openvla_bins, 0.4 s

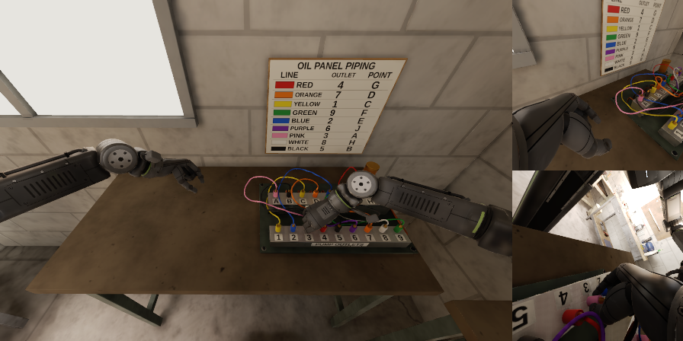R 166 175 565, -14 55 82, -86 34 -38, 2, tips 9 30 103, 14 53 106, 6 37 56, -9 35 50, -18 34 46. L -169 41 534, 56 75 35, -25 56 -79, 17, tips 13 -19 105, 13 -60 105, 6 -37 62, -8 -34 55, -18 -32 50. Base. Head 0 42. Camera 566, 0 -74 -67

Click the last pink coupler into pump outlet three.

128 128 128 128 128 128 69 129 116 130 127 137 129 128 127 130 128 128 131 129 127 129 128 128 128 128 128 128 52 128 128 128 128 128 128 128 128 128 128 128 128 128 128 128 128 128 128 128 128
